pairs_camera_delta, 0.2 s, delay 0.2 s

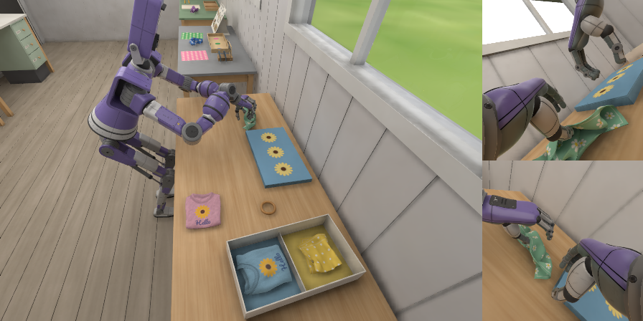R 13 -252 1309, -4 71 70, 91 -26 31, 43, tips 15 17 124, 21 76 125, 4 76 125, -13 77 122. L 57 -309 1421, 60 75 28, -65 26 71, 40, tips 15 -19 124, 21 -75 125, 4 -74 125, -12 -75 121. Base. Camera 841, 4 -71 -70

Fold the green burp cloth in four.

R: position x=+0 y=+0 z=+0 grip=+1 thumb thumb_x=+0 thumb_y=-1 thumb_z=+0 index index_x=+0 index_y=+0 index_z=+0 middle middle_x=+0 middle_y=+0 middle_z=+0 ring ring_x=+0 ring_y=+0 ring_z=+0 | L: position x=+9 y=-10 z=+10 thumb thumb_x=+0 thumb_y=+0 thumb_z=+0 index index_x=+0 index_y=+0 index_z=+0 middle middle_x=+0 middle_y=+0 middle_z=+0 | base forward=+0 left=+0 turn_left=+0.0
